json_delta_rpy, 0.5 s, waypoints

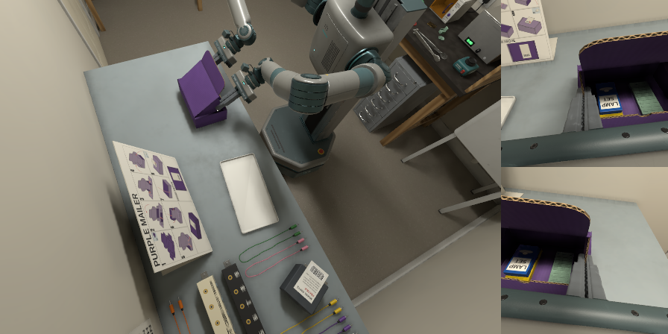R 674 -136 97, 83 6 -55, 5 -100 -3, 2. L 660 69 98, 83 6 -55, 9 -100 3, 2. Base. Camera 839 679 960, -23 -32 -92, -93 35 11

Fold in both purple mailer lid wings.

{"right": {"position": {"x": 0.5, "y": -0.7, "z": 0.2}, "rotation": {"roll": 0.1, "pitch": -0.1, "yaw": -0.3}, "grip": 0.00}, "left": {"position": {"x": 0.7, "y": 1.4, "z": 0.4}, "rotation": {"roll": 0.2, "pitch": 0.1, "yaw": 0.0}, "grip": 0.15}, "base": {"forward": 0.1, "left": 0.0, "turn_left": 0.0}}
